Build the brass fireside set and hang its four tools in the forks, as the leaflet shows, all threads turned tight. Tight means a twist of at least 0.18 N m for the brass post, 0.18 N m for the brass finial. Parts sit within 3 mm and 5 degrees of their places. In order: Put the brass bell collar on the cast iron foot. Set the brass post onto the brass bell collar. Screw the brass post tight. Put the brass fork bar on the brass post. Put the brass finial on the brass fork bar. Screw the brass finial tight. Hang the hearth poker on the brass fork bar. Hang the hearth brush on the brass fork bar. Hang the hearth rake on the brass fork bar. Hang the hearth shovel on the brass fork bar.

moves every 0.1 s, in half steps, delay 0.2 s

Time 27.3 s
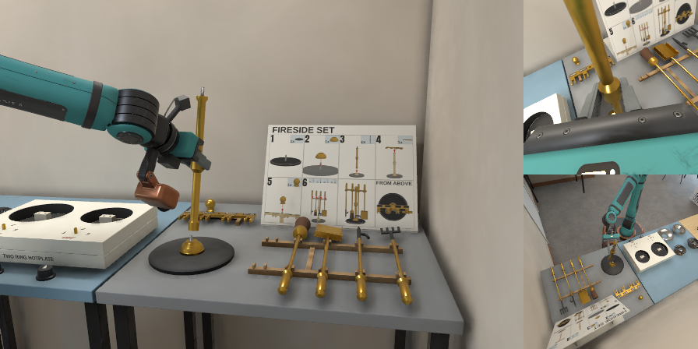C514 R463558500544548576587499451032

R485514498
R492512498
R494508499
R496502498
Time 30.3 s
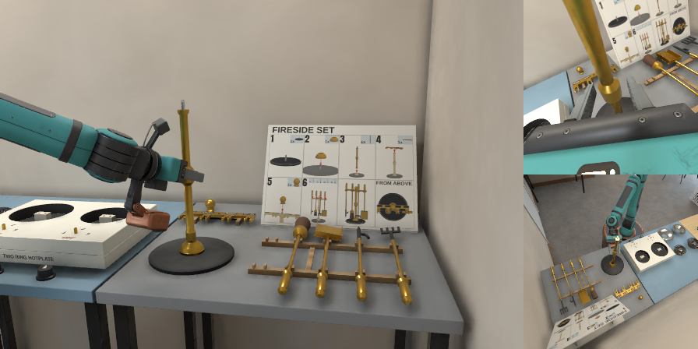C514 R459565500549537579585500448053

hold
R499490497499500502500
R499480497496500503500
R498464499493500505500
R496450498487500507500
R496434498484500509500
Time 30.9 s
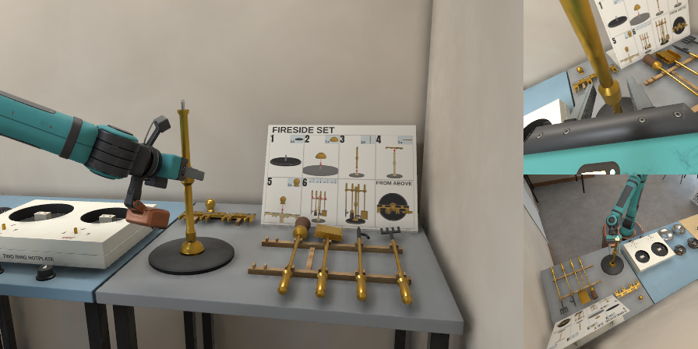C514 R459563500548539578585500448053

R496424498481498510500
R496420498477496513500
R496422498474492513500
R496430498465480513500
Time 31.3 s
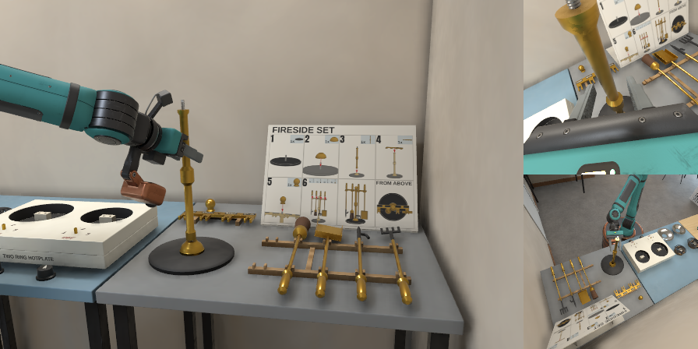C514 R459551500544551574586500449053

R495440497458466514500
R496450495448446512500
R492458493440432513500
R492466493441418508500
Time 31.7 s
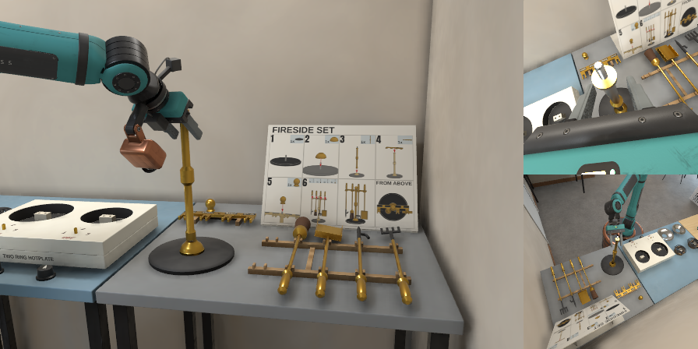C514 R458540500527571566594496465053

R490470492443410503500
R490476492453398495500
R490480492463390489500
R491486495472380485500
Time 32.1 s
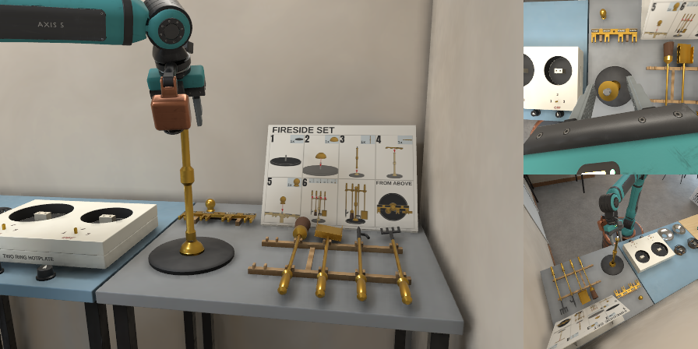C514 R458535499497591542598495518053

R494488494477376483500
R496488495480376482500
R497490494483376481496
R497490494487376482500
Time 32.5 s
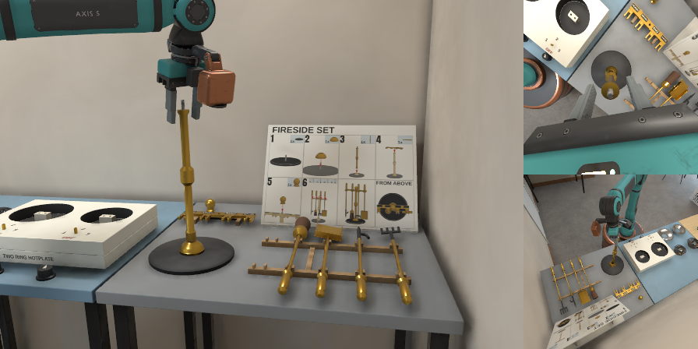C514 R457533498484597518559495580053

R498492495493374484493
R498492495498374487500
R499494497501374489497
R499496497505374491500
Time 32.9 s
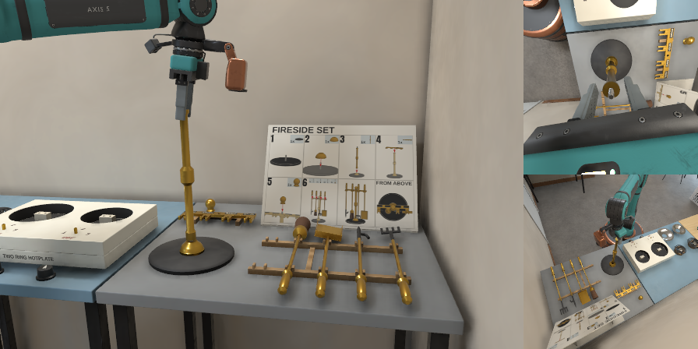C514 R457532497487599500486498599045

R499498497507374495497
R499498497509374496500
R499498497509374496497
R498496499509374496500
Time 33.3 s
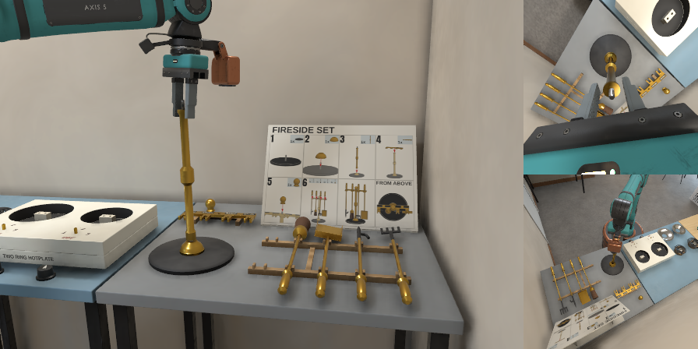C514 R458532497493600496421497561039

R497496501507376495500
R500498500507386495500
R500498500506400497500
R498498499505424498500
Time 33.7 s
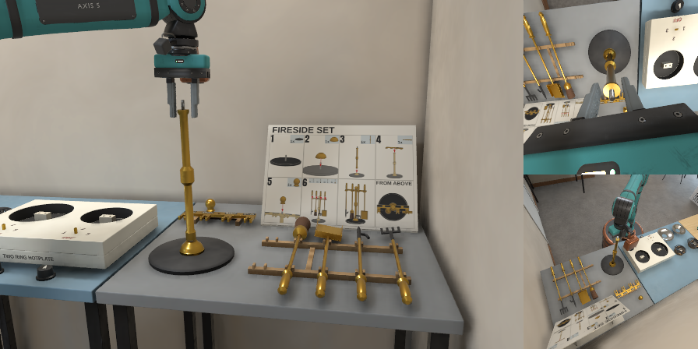C514 R458532497499600498401498490036

R498496499504446497500
hold
R496496498501488498500
hold
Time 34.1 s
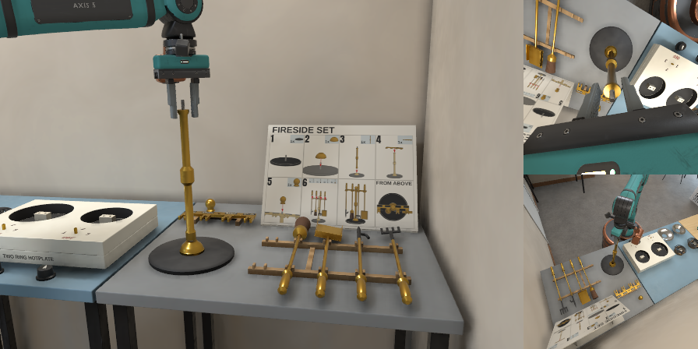C514 R458531497500600500412500453036

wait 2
R496498500
R494498499500500500485
hold
R496496500
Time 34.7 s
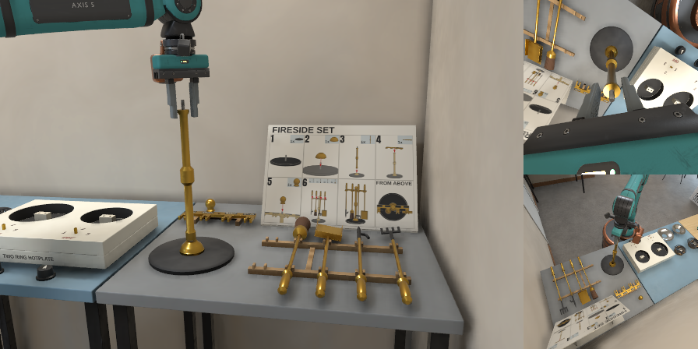C514 R458532497501600500412501452036

hold
R496496498500508500500
R496496498500544500500
R496496498500588500500
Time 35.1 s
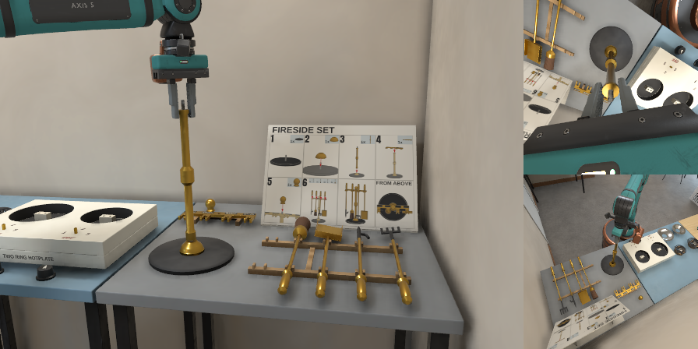C514 R457532497501600500412500453026

R496496498500618500500
R496496498500628500500
R498496499500630500500
R498496499500630500500
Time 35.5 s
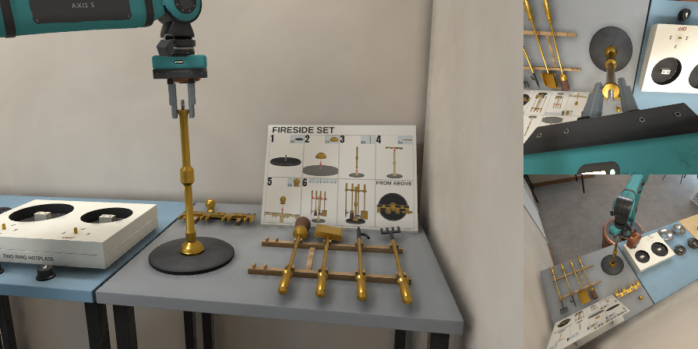C514 R457532497500600500401500512026

R498496499500630500500
R496496498501630498500
R496496498498630499500
R498496499498630499500
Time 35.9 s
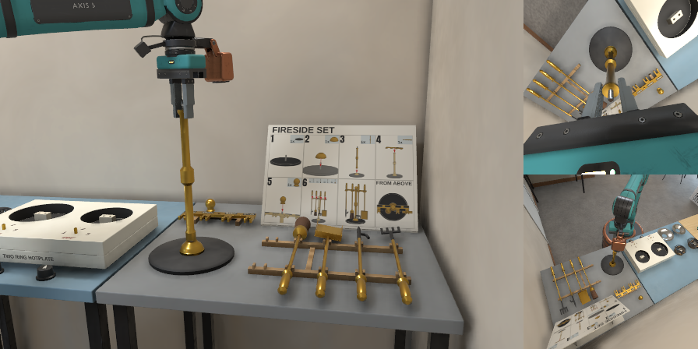C514 R457532497499600500440500580026

R498496499498630499500
R498496499498630499500
R496496498498630499500
R496496498498630499500
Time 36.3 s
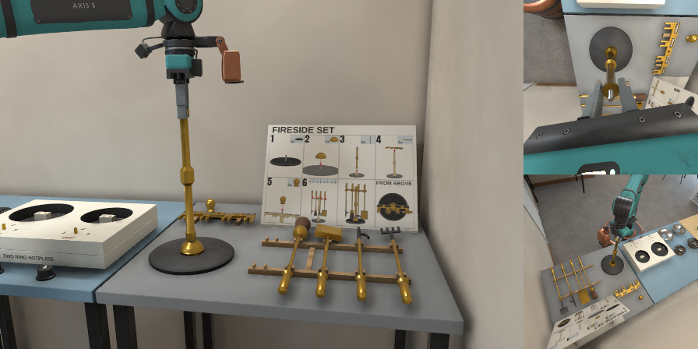C514 R457532497499600500515500599026

R496496498498630499500
R498496499500630500500
R498496499500630500500
R498496499500630500500
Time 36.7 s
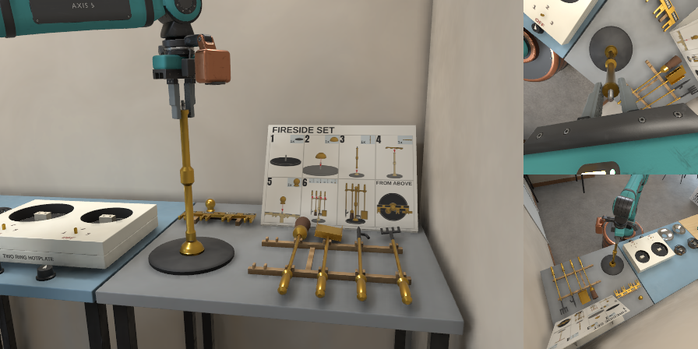C514 R457532497500600500581500558026

R496496498500630500500
R496494498500630500500
R496494498500630500500
R496494498500624500500
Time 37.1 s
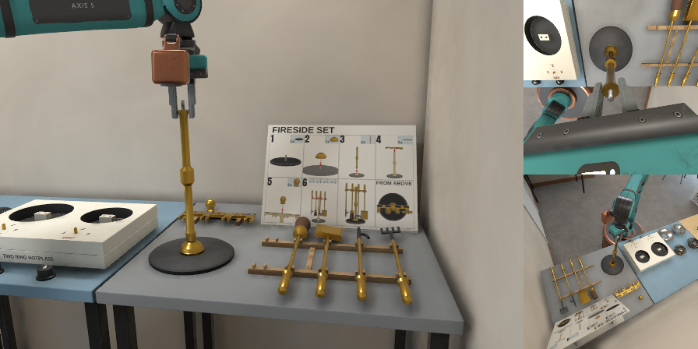C514 R457532497500600500598500482026

R496494498500586500500
R496494498500544500500
hold
hold
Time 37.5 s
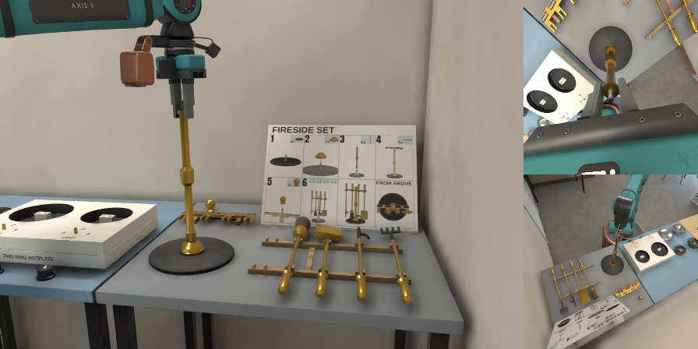C514 R457532497500600500573500432026

hold
R496494498502454501510
R496494498502408501500
R496494498500374500500
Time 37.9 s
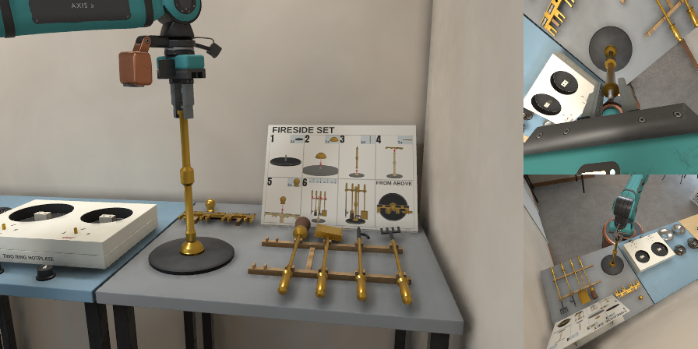C514 R457532497500600500576500435028

R498498499500366500500
R498500499500364500500
R498498499500364500500
R496498498500364500500
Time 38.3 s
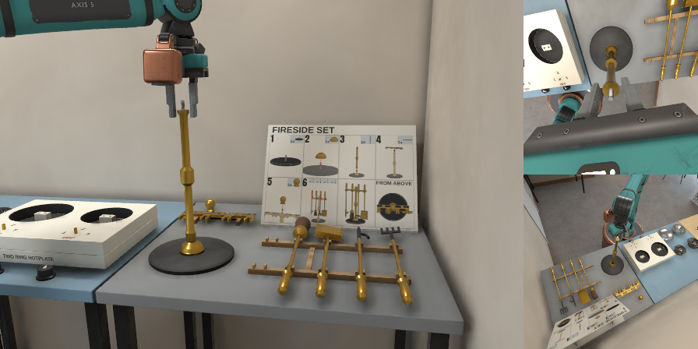C514 R457531497499600501600501509036

R496496498501364498500
R496498498501364498500
R498496499501364498500
R498498499500364500500
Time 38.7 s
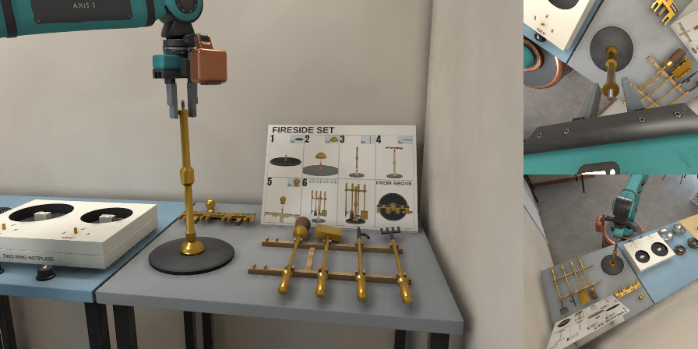C514 R457532497499600500560500580036

R498498499500364500500
R496498498500364500500
R496496498503364499500
R496496498503364499500
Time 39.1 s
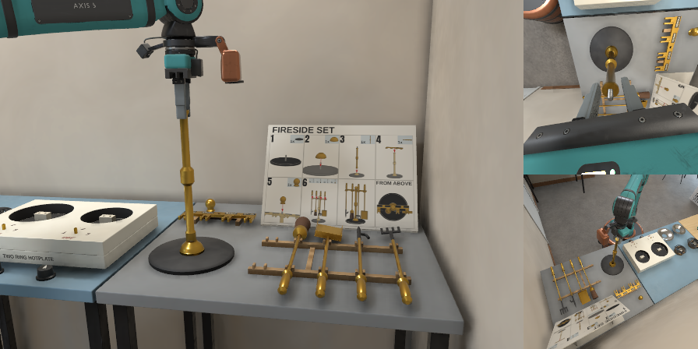C514 R457532497499600499481501598036

R498496499502366501500
R498496499500366500500
R498498499500364500500
R496498498500364500500
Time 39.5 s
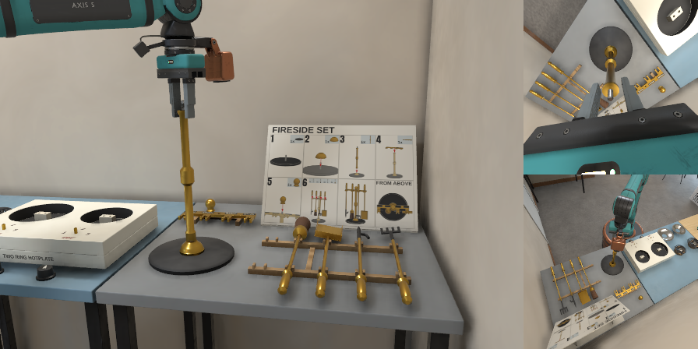C514 R457532497500600499415500552036

R496496498500364500500
R496496498500364500500
R498496499502364501500
R498498499502364501500
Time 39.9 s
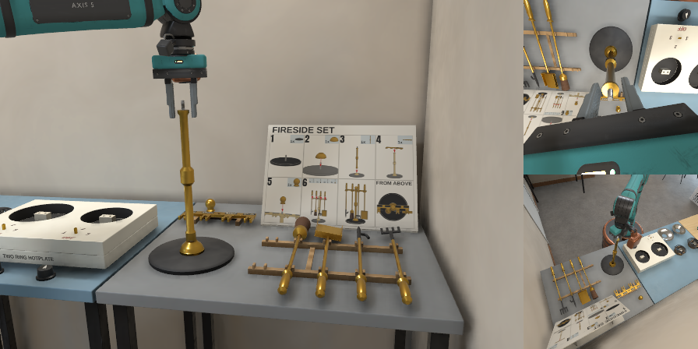C514 R457531497501600499404500472036

R498498499500364500500
R496498498500366500500
R496496498500366500500
R496496498500364500500
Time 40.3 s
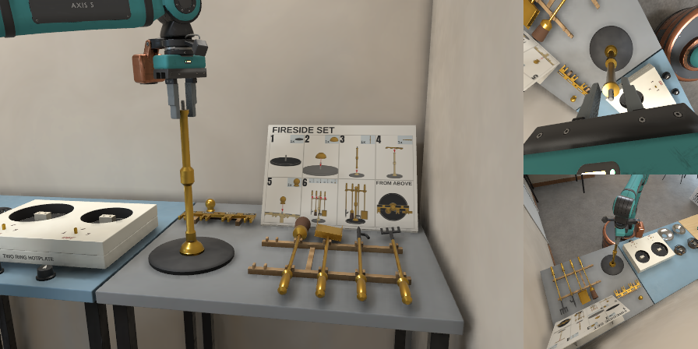C514 R457532497501600500457501410036

R498498499500372500500
R498498499500410500500
R498498499500462500485
R496496498498532499500
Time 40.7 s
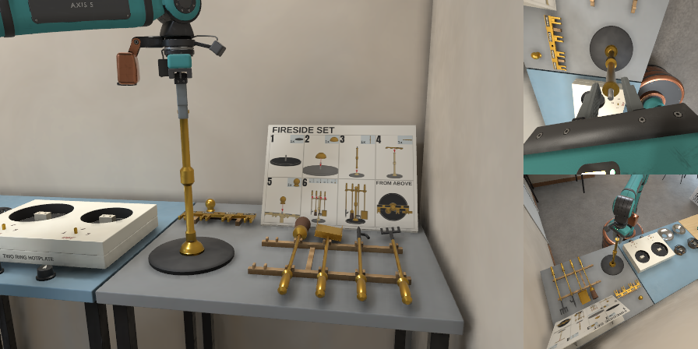C514 R457532497500600501530501405036

R496496498498588499500
R496496498500624500500
R496496498500634500500
R496496498500636500500
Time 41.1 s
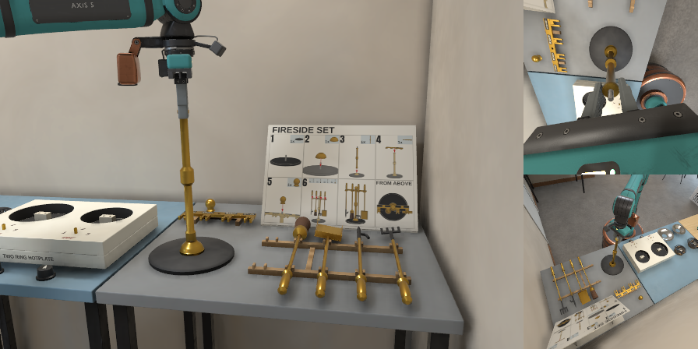C514 R457532497500600500493500400026

R496496498500636500500
R496496498500636500500
R496496498500636500500
R496496498500636500500
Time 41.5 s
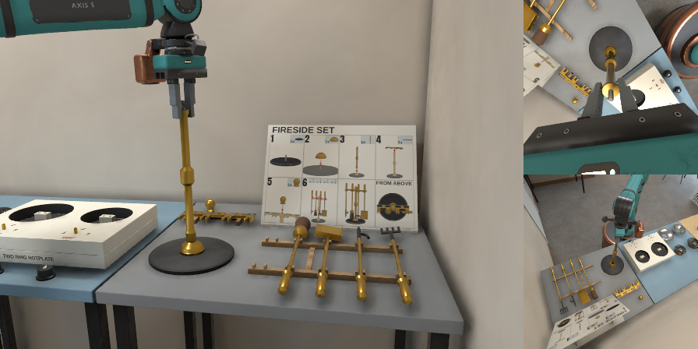C514 R457532497500600500421500438026

R496496498501636498500
R498496499501636498500
R498496499501636498500
R498496499500636500500
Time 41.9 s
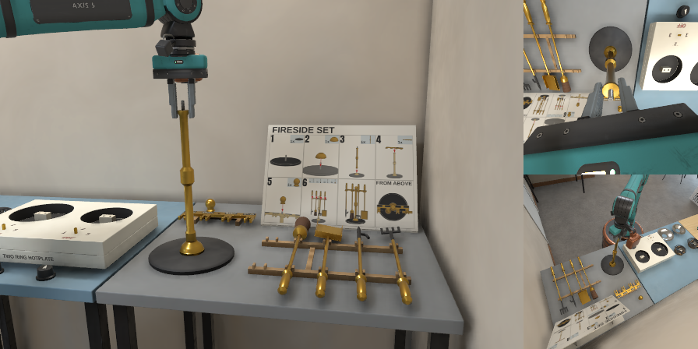C514 R457532497500600500401500517026

R496496498498634499500
R496496498498634499500
R498496499498636499500
R498496499498636499500
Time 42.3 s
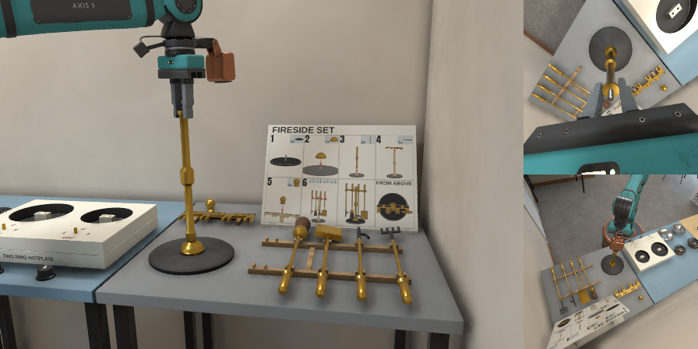C514 R457532497499600500446500584026

R498496499498636499500
R496496498498636499500
R496496498498636499500
R498496499498636499500
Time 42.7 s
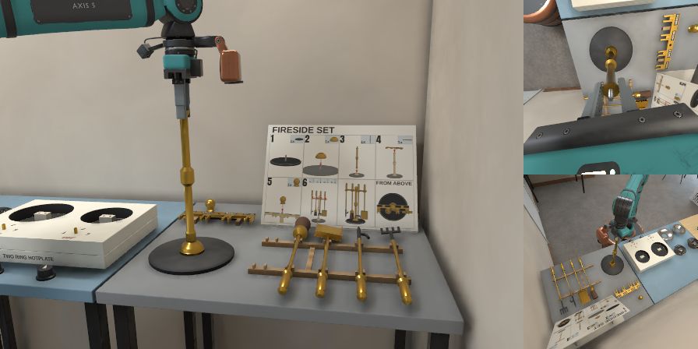C514 R457532497499600500526500597026

R498496499500634500500
R498496499500634500500
R496494498500636500500
R496494498500636500500
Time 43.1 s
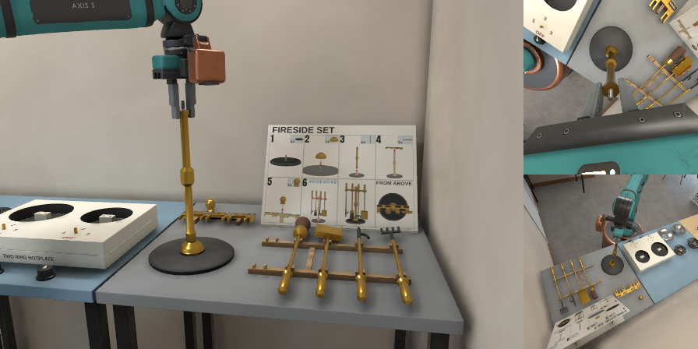C514 R457532497500600500589500546026

R496494498500636500500
R496494498500636500500
R496494498499628502500
R496494498499590502500
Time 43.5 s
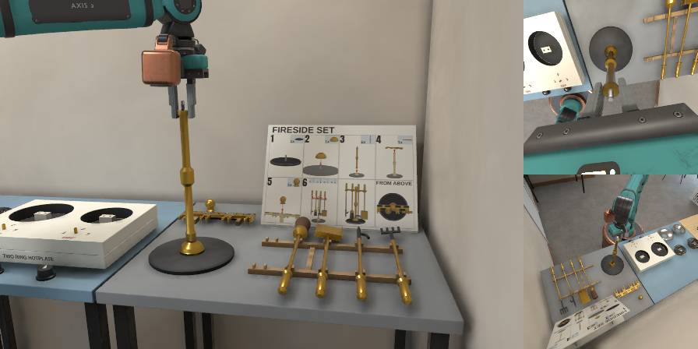C514 R457532497500600500594500465026

hold
hold
hold
hold
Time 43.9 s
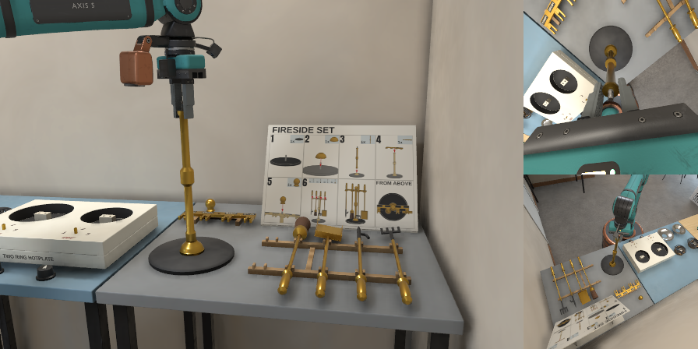C514 R457532497500600500573500432026

R496494498500454500510
R496494498500408500500
R498496499500374500500
R498500499502366501500
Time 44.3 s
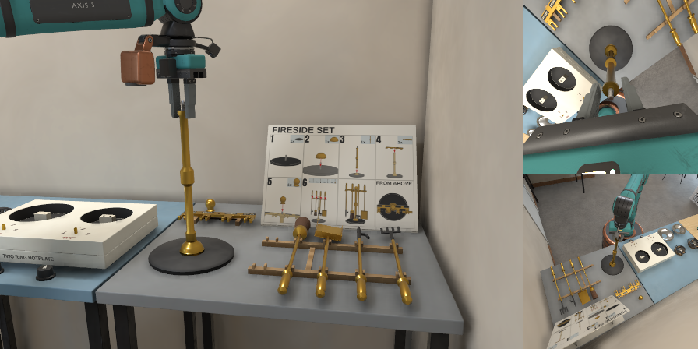C514 R457531497500600500587500450036

R498498499502366501500
R496498498501364498500
R498496499501364498500
R496498498501364498500
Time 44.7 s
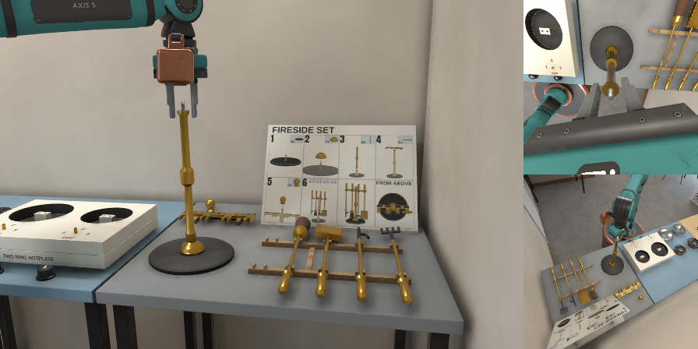C514 R457532497499600500595501530036

R496498498500366500500
R496498498500366500500
R498496499500364500500
R498496499501364498500
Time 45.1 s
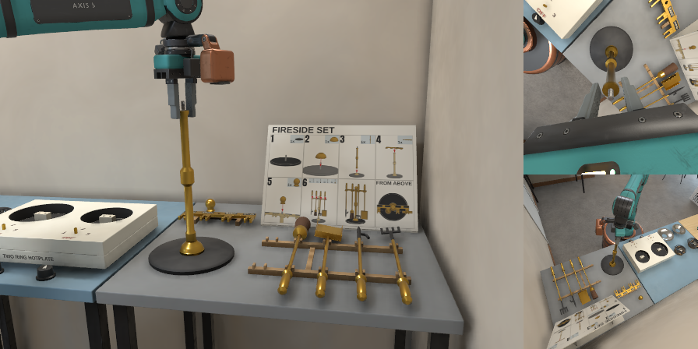C514 R457532497499600500542501591036

R498496499503364499500
R496496498502366501500
R496498498500366500500
R498498499500364500500
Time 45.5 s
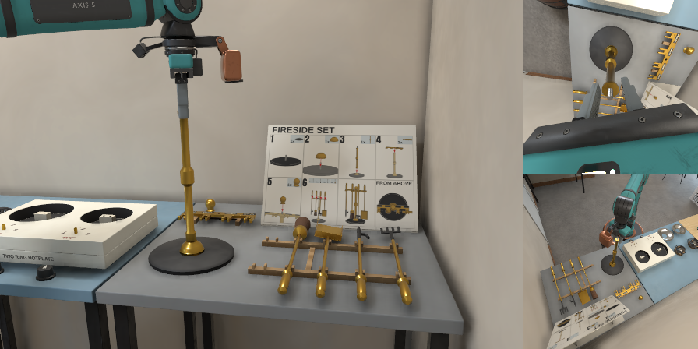C514 R457531497500600500461500592036

R496496498500364500500
R497496496502364501500
R496498498502366501500
R498498499502366501500
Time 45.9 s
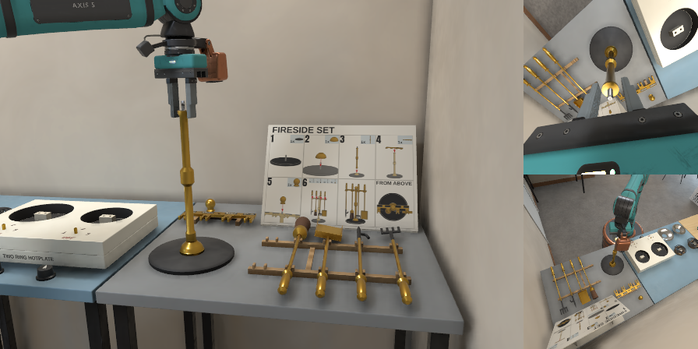C514 R457532497500600499406500533036

R498498499500364500500
R498496499500364500500
R496496498500364500500
R496496498500366500500
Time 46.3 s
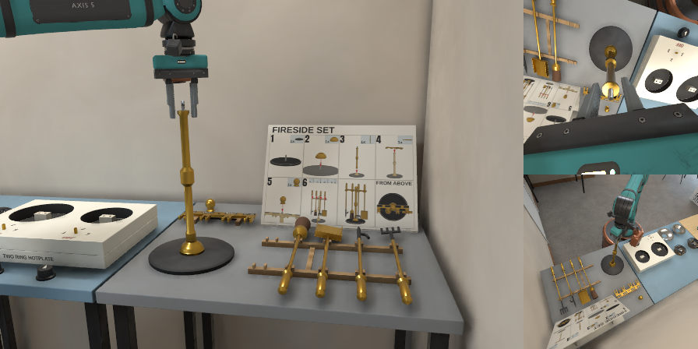C514 R457532497500600500412500453036

R496498498500364500500
R498498499500364500500
R498498499500364500500
R498496499500372500500
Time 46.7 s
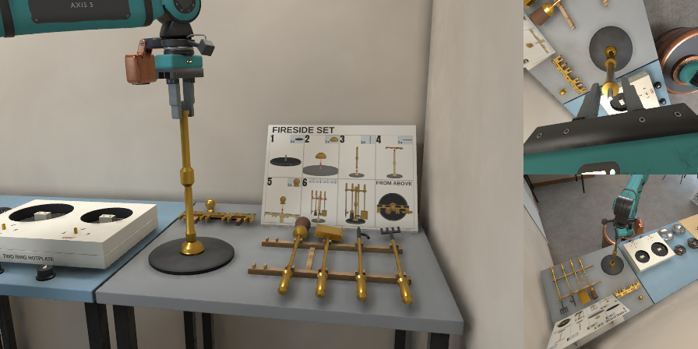C514 R457532497501600500476500403036

R498496499500412500500
R496496498500464500485
R496498498500534500500
R496498498500588500500
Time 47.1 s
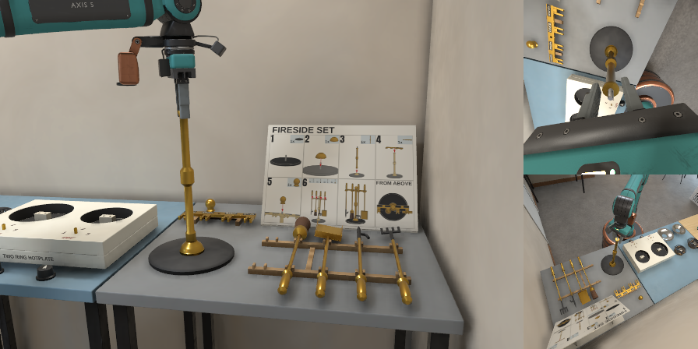C514 R457532497500600501533501406035

R498498499500622500500
R498498499500634500500
R496498498500636500500
R496496498500636500500
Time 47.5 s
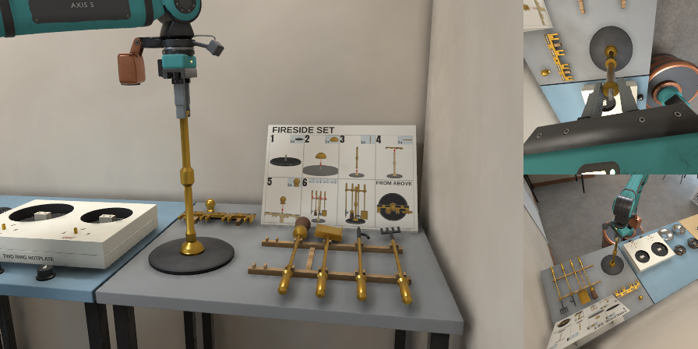C514 R457532497500600500472500404026

R496496498500636500500
R496496498500636500500
R496496498500636500500
R496496498500636500500
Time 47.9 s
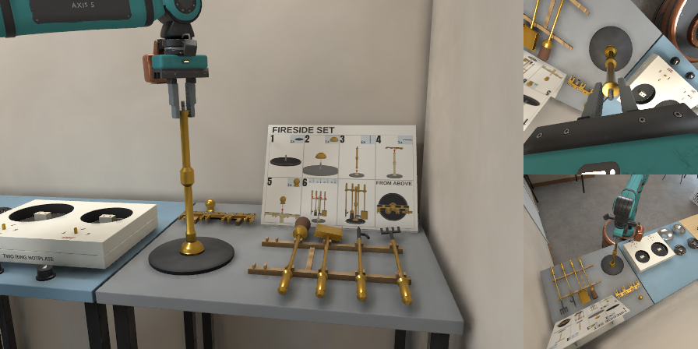C514 R457532497500600500410500457026

R496496498500636500500
R496496498500634500500
R498496499498634499500
R498496499498636499500
